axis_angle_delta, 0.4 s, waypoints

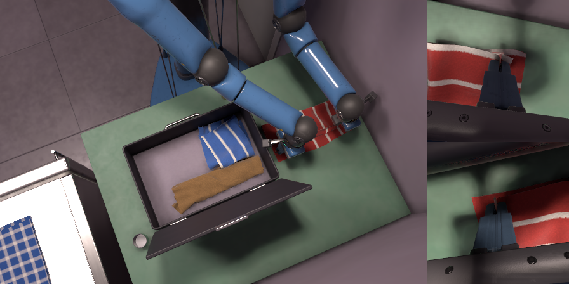R 503 109 27, 0 -13 -99, -100 -2 0, 3. L 489 350 26, 0 26 -97, 100 1 1, 2. Base. Camera 674 -210 1339, -21 8 -97, 37 93 0

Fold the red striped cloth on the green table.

right position: 1.7 -0.5 -0.6; rotation: -0.51 -0.79 0.34 1.3; gripper: 2.2
left position: 1.7 0.4 -0.6; rotation: 0.88 0.10 0.46 0.9; gripper: 2.6
base: 0.0 0.0 0.0
